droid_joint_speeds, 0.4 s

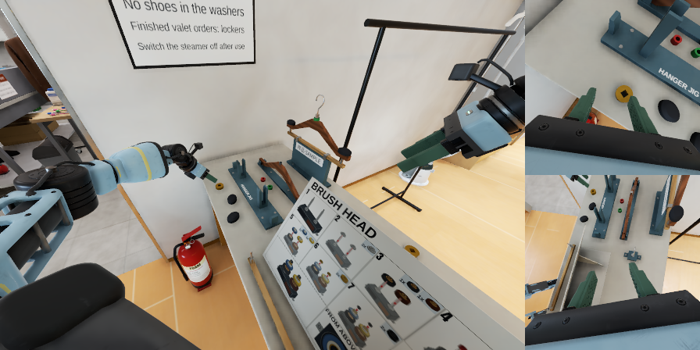R joints 129 34 -79 78 -67 79 -29, 603 -116 1136, 15 55 -82, 97 -25 1, 56. L joints 103 56 -90 54 -74 44 -27, 680 511 840, 54 -17 -82, -31 -95 0, 56. Torso joints 405. Base. Camera 194 35 1325, 73 32 -60, 40 -92 0

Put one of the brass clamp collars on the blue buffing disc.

[0.00, 0.00, 0.00, 0.00, 0.00, 0.00, 0.00, 0.49, -0.08, -0.15, -0.01, -0.05, -0.03, -0.10, 0.04, 0.49, 0.000, 0.001, 0.000, 0.000]
